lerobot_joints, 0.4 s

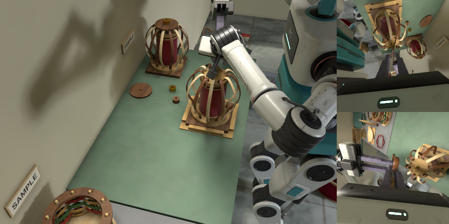R joints 120 40 -99 112 -43 50 60, 373 35 347, -5 71 -70, 2 -70 -71, 11. L joints 110 61 -89 119 -49 62 -42, 369 72 330, 0 -71 -71, 99 -11 11, 24. Torso joints 365. Base. Camera 412 1019 958, 10 -73 -68, -99 -13 -1
{"right_j1.pos": 120.3, "right_j2.pos": 39.7, "right_j3.pos": -99.5, "right_j4.pos": 111.6, "right_j5.pos": -42.8, "right_j6.pos": 50.5, "right_j7.pos": 59.9, "right_grip.pos": 9, "left_j1.pos": 110.1, "left_j2.pos": 60.6, "left_j3.pos": -88.9, "left_j4.pos": 119.4, "left_j5.pos": -48.9, "left_j6.pos": 62.1, "left_j7.pos": -41.7, "left_grip.pos": 19, "t1.pos": 365.3, "forward.pos": 0.0, "left.pos": 0.0, "turn_left.pos": 0.0}

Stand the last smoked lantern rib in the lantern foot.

{"right_j1.pos": 120.9, "right_j2.pos": 39.6, "right_j3.pos": -99.6, "right_j4.pos": 111.7, "right_j5.pos": -43.1, "right_j6.pos": 50.7, "right_j7.pos": 60.2, "right_grip.pos": 0, "left_j1.pos": 111.5, "left_j2.pos": 62.3, "left_j3.pos": -87.2, "left_j4.pos": 117.7, "left_j5.pos": -46.7, "left_j6.pos": 66.4, "left_j7.pos": -42.8, "left_grip.pos": 19, "t1.pos": 365.4, "forward.pos": -0.1, "left.pos": 0.0, "turn_left.pos": 0.0}
